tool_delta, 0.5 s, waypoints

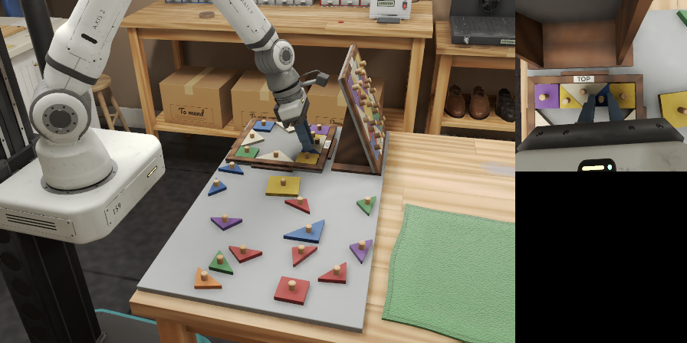R 96 560 1045, 33 94 -7, -22 0 -98, 22. Base. Camera 1504, -2 52 85, 100 5 0

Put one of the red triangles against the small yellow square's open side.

R508516479500497499500 B500500500
